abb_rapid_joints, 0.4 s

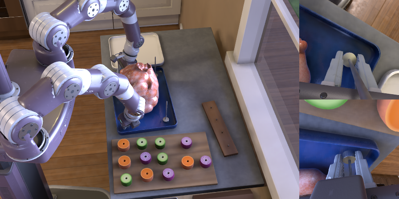R joints -47 75 37 44 51 28 53, 303 194 827, -22 31 -93, -80 -60 -1, 25. L joints 51 80 20 66 -13 35 -8, 242 462 823, -32 -19 -93, -51 86 0, 25. Torso joints 899. Base. Camera 465 -837 2195, -4 65 -76, 100 7 0
T_ROB_R: MoveAbsJ [-47.1,75.5,37.5,43.5,51.0,28.4,53.4], vmax, fine, tool0;
T_ROB_R: g_MoveTo 24.7;
T_ROB_L: MoveAbsJ [51.1,80.1,20.1,66.4,-13.3,34.7,-8.2], vmax, fine, tool0;
T_ROB_L: g_MoveTo 24.8;
Set_torso [899.3];
Set_base [0.0,0.0,0.0];

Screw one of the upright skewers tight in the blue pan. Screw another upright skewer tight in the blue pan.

T_ROB_R: MoveAbsJ [-47.8,71.5,43.3,44.3,61.8,23.1,54.4], vmax, fine, tool0;
T_ROB_R: g_MoveTo 0.0;
T_ROB_L: MoveAbsJ [48.7,79.0,21.4,67.6,-20.0,32.7,-11.1], vmax, fine, tool0;
T_ROB_L: g_MoveTo 0.0;
Set_base [0.0,-0.2,0.0];
